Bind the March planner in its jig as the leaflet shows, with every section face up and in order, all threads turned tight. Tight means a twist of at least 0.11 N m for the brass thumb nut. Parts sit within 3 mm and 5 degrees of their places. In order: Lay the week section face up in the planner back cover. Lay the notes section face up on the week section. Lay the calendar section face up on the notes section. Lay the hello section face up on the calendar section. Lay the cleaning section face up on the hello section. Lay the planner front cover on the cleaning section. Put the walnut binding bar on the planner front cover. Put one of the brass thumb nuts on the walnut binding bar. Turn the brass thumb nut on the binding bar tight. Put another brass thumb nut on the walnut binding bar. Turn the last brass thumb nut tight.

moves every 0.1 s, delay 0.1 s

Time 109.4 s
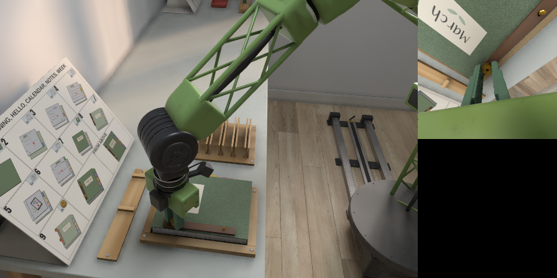C540 R483655362500600500568500426019e569525402

R501499501500541499500
R501499500500541499500
R501499500500540499500
R501499500500540500500
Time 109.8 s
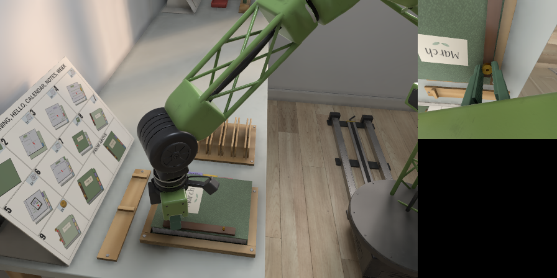C540 R483655362500600500514500401019e569525402

R501499500500541500500
R501499500500541500500
R501499500500540500500
R501499500500540500500
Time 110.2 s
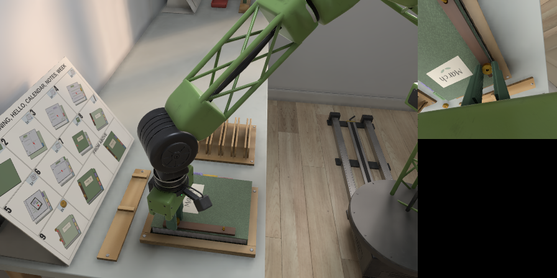C540 R483655362500600500456500410019e569525402

R501499500500541500500
R501499500500541500500
R501499500500540500500
R501499500500540500500
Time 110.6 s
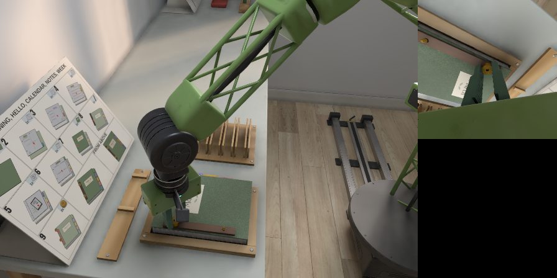C540 R483655362500600500413500451019e569525402

R501499500500541500500
R501499500500541500500
R501499500500540500500
R501499500500540500500
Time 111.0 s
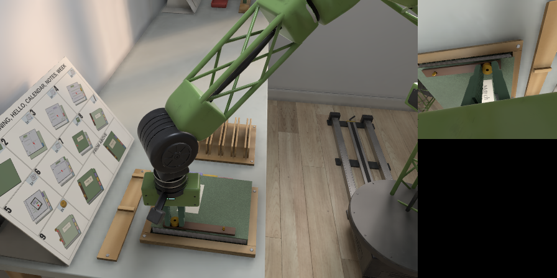C540 R483655362500600500400500509019e569525402

R501499500500541500500
R500499500500541500500
R500499500500540500500
R500499500500535500510
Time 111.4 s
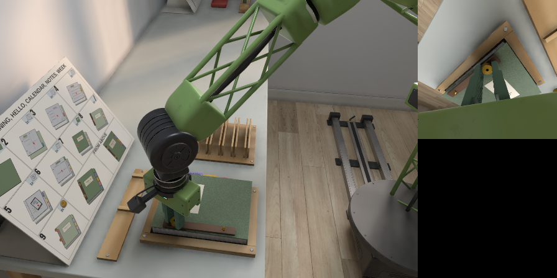C540 R483655362500600500423500564019e569525402

R501499500500521500509
hold
R500499500
hold
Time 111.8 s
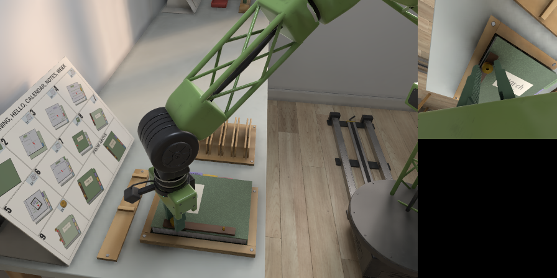C540 R483655362500600500442500581028e569525402

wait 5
R500501500
hold
hold
R500500500
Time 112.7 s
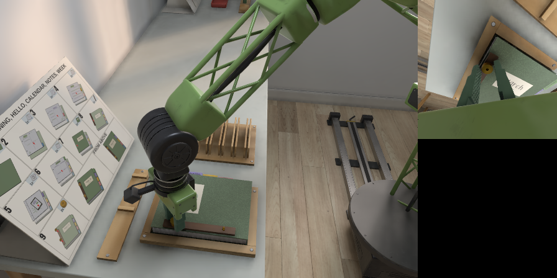C540 R483655362500600500442500581028e569525402

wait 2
R500500500500488500500
R500500500500471500500
R500500500500461500500
R500500500500458500500
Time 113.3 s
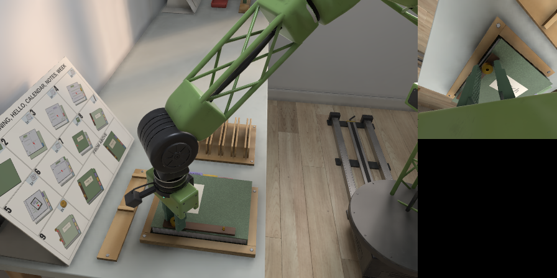C540 R483655362500600500427500568028e569525402

R500500500500457500500
R500500500500457500500
R500500500500458500500
R500500500500458500500
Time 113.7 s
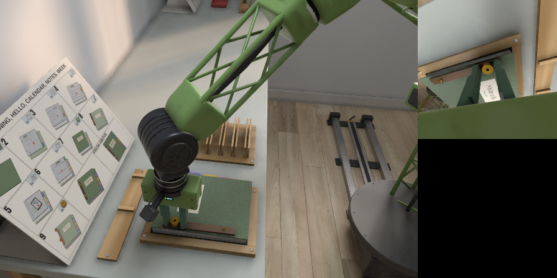C540 R483655362500600500401500512028e569525402

R500500500500458500500
R500500500500458500500
R500500500500458499500
R500500500500457499500
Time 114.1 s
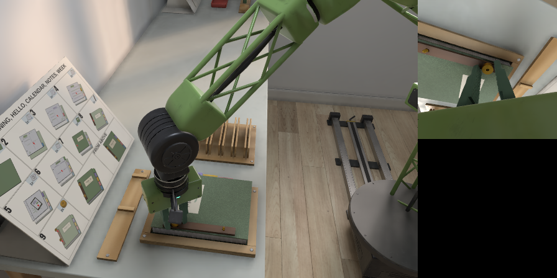C540 R483655362500600500412500452028e569525402

R500500500500457500500
R500499500500458500500
R500500500500458500500
R500501500500458500500
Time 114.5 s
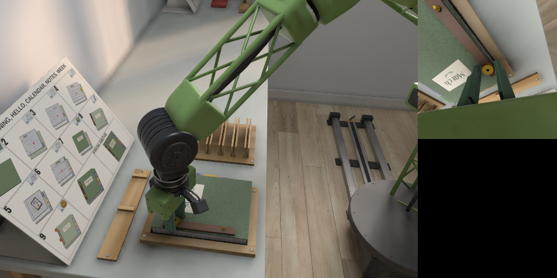C540 R483655362500600500458500409028e569525402

R500500500500458500500
R500499500500458500500
R500500500500457500500
R500500500500457500500
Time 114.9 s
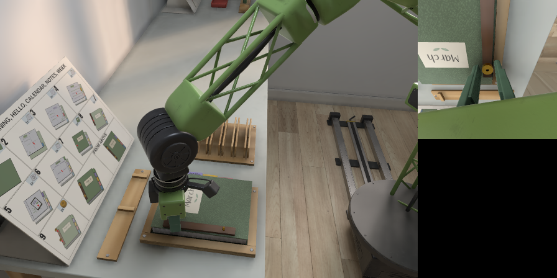C540 R483655362500600500519500402028e569525402

R500500500500458500500
R500500500500458500500
R500500500500458500500
R500500500500458500500
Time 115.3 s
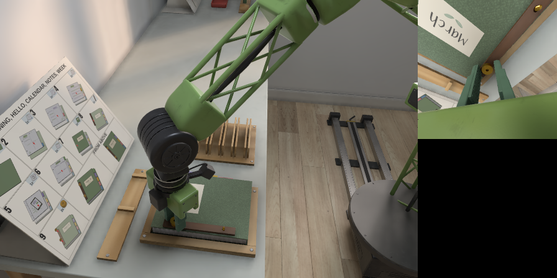C540 R483655362500600500573500432028e569525402

R500500500500458500500
R500500500500458500500
R500500500500457500500
R500500500500457500500
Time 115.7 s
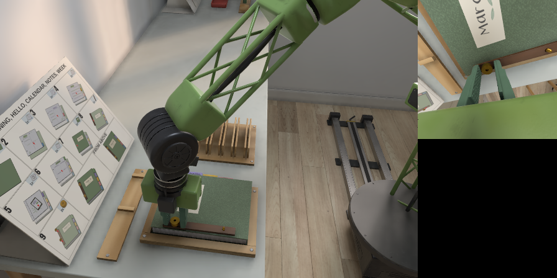C540 R483655362500600500599500488028e569525402

R500500500500458500500
R500500500500459500472
R500500500500470500500
R500500500500487500500
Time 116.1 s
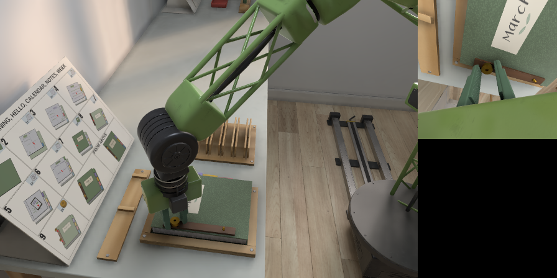C540 R483655362500600500588500548026e569525402

hold
hold
R500500500500517500500
R500500500500533500500
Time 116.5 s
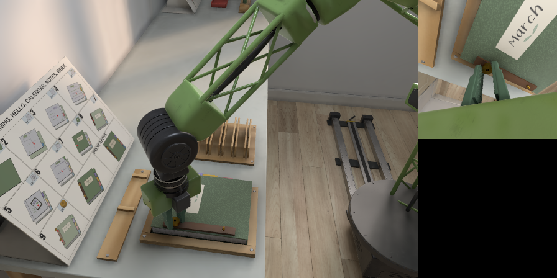C540 R483655362500600500581500558019e569525402

R500500500500540500500
R500500500500541500500
R500500500500541500500
R500500500500540500500
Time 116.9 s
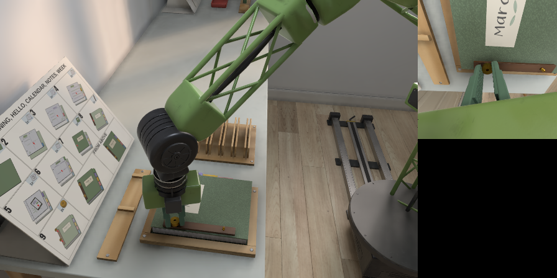C540 R483655362500600500600500508019e569525402

R500500500500540500500
R500500500500540500500
R500500500500540500500
R500500500500540500500
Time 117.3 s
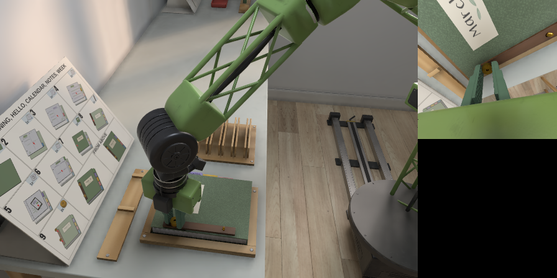C540 R483655362500600500587500451019e569526402

R500499500500540500500
R500499500500540500500
R500500500500540500500
R500500500500541500500
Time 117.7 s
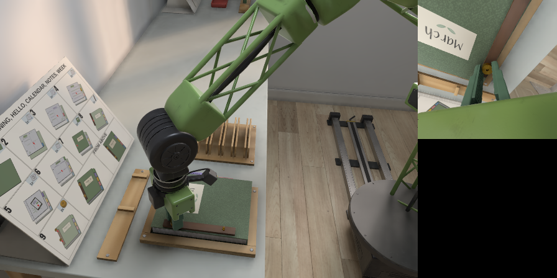C540 R483655362500600500545500411019e569526402

R500500500500541500500
R500499500500540500500
R500499500500540500500
R500499500500540500500
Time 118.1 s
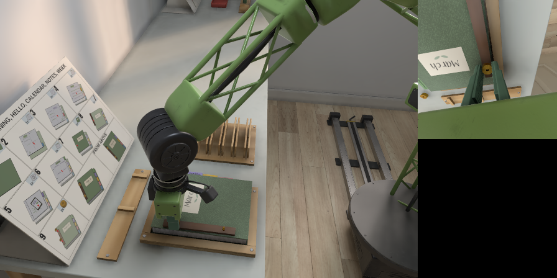C540 R483655362500600500486500401019e569526402

R500499500500540500500
R500499500500541500500
R500499500500541500500
R500500500500540500500
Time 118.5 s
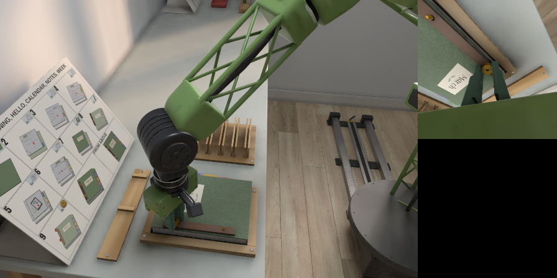C540 R483655362500600500433500426019e569526402

R500500500500540500500
R500499500500541500500
R500499500500541500500
R500499500500541500500
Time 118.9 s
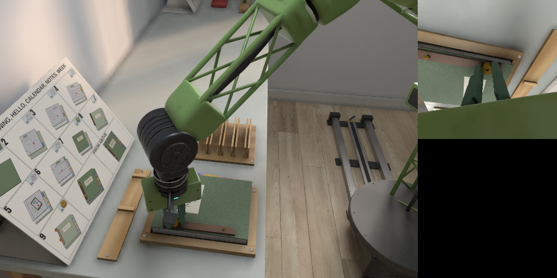C540 R483655362500600500403500476019e569525402

R500499500500541500500
R500499500500538500500
R500500500500524500500
R501500500500510500500
